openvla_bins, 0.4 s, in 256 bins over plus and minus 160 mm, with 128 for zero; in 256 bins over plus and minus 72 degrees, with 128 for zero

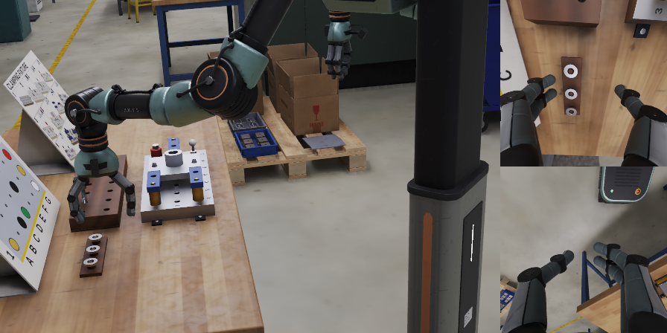R 259 -270 2064, 7 93 36, -54 34 -77, 28, tips 0 -23 145, 12 22 146, -12 22 146. L -311 97 1540, 6 93 37, 99 -10 8, 88, tips 0 56 146, 12 -49 147, -12 -49 147. Base. Camera 692, -6 -93 -37

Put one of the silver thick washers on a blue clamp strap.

128 128 128 128 128 128 57 128 128 128 128 128 128 128 128 128 115 152 104 128 128 128 117 128 119 126 128 140 115 128 140 115 128 128 128
